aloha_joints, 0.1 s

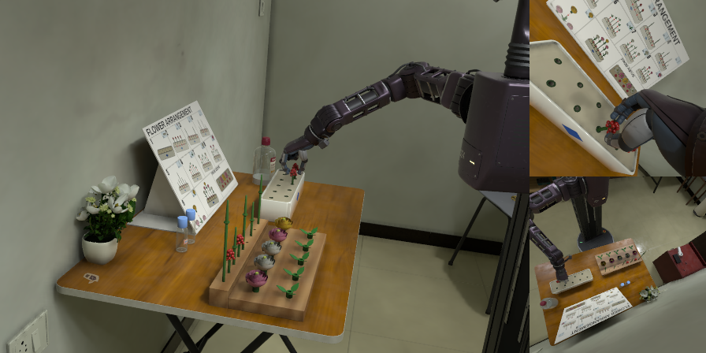R joints 99 84 -127 96 49 -37 46, 451 -487 104, -4 -19 -98, 98 -20 0, 23, tips 12 22 104, 20 57 106, 6 57 105, -8 35 54, -18 33 49. Torso joints 571. Base. Camera 559 1144 616, -1 -95 -31, -100 -1 7
[1.732, 1.459, -2.216, 1.671, 0.855, -0.649, 0.810, 0.28, 0.012, 0.022, 0.104, 0.020, 0.057, 0.106, 0.006, 0.057, 0.105, -0.008, 0.035, 0.054, -0.018, 0.033, 0.049, 0.571, 0.000, 0.000, 0.000]

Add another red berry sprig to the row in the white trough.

[1.745, 1.467, -2.207, 1.679, 0.869, -0.667, 0.790, 0.35, 0.012, 0.019, 0.104, 0.020, 0.060, 0.105, 0.006, 0.060, 0.105, -0.008, 0.035, 0.055, -0.018, 0.033, 0.050, 0.571, 0.000, 0.000, 0.000]
